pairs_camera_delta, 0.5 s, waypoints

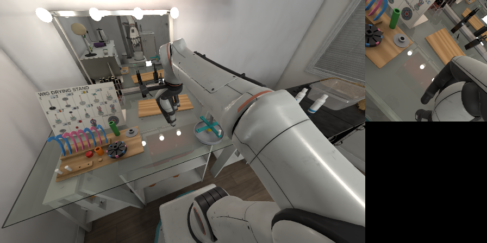R -56 -2 571, 19 83 52, -52 -37 77, 3, tips 21 49 176, 22 84 178, 9 62 106, -14 57 93, -31 56 84. Base. Camera 632, 0 -72 -69

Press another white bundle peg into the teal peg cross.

position x=-173 y=+80 z=-2 rotation rx=+18.7 ry=+4.5 rz=+12.0 grip=+1 thumb thumb_x=+0 thumb_y=+0 thumb_z=+0 index index_x=-1 index_y=+1 index_z=+0 middle middle_x=+0 middle_y=+0 middle_z=+0 ring ring_x=+0 ring_y=+0 ring_z=+0 little little_x=+0 little_y=+0 little_z=+0 | base forward=+0 left=+0 turn_left=+0.0
